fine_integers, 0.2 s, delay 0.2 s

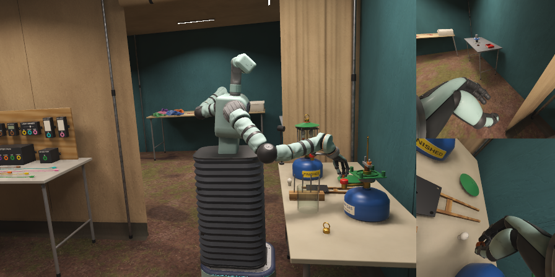R 561 -273 138, 15 -17 -97, 76 65 0, 8, tips 13 29 105, 18 49 105, 3 49 106. L -3 621 388, 65 -19 -74, -8 -98 19, 30, tips 13 -18 104, 18 -61 105, 3 -60 105. Base. Camera 244 -1858 638, -20 96 -18, 98 19 -7
56092,-27260,13789,12244,26647,-1426,778,1315,2885,10457,1771,4918,10516,278,4928,10602,-274,62124,38765,27520,-63,10222,3006,1277,-1792,10426,1778,-6068,10524,343,-6048,10544,0,0,0

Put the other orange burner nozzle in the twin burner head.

59239,-31471,22005,17793,23586,-2115,0,1363,3989,10153,1700,4268,10268,313,4355,10392,-250,62143,38750,27524,-66,10226,3023,1288,-1768,10428,1774,-6020,10522,346,-6104,10539,2,-3,3
